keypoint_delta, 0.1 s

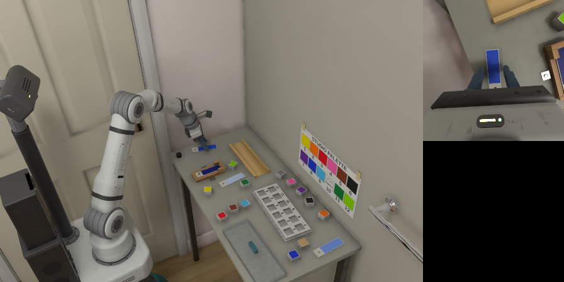R -114 1193 1465, 34 94 6, 16 0 -99, 45. Base. Camera 2022, -4 63 78, 100 7 0

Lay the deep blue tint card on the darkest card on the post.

R499510500502500495500500504 B500500500
